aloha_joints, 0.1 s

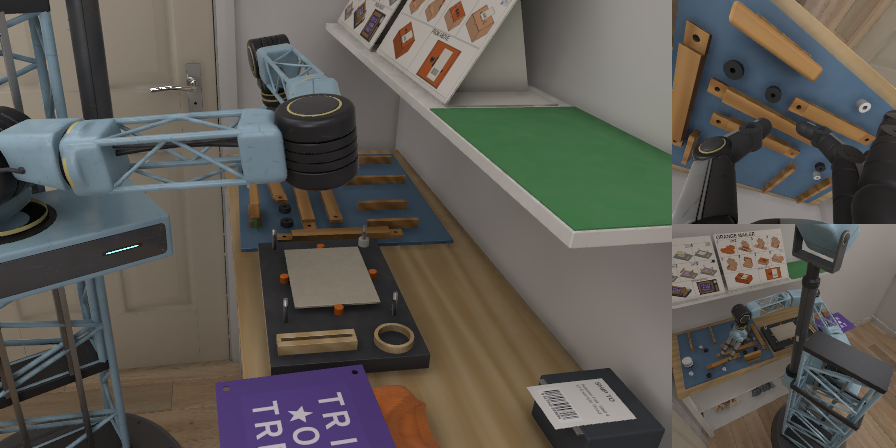R joints -46 84 96 116 -90 89 -20, -57 609 100, -2 16 -99, -100 -5 1, 32, tips 0 -29 176, 30 125 157, 0 27 178, -30 122 159. Torso joints 467. Base. Camera 1039 -95 621, -70 55 -45, 60 80 4
[-0.800, 1.468, 1.681, 2.028, -1.576, 1.555, -0.356, 0.21, 0.000, -0.029, 0.176, 0.030, 0.125, 0.157, 0.000, 0.027, 0.178, -0.030, 0.122, 0.159, 0.467, 0.000, 0.000, 0.000]

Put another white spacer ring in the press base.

[-0.899, 1.476, 1.667, 2.013, -1.605, 1.536, -0.386, 0.21, 0.000, -0.029, 0.176, 0.030, 0.124, 0.157, 0.000, 0.027, 0.178, -0.030, 0.125, 0.156, 0.467, 0.000, 0.000, 0.000]
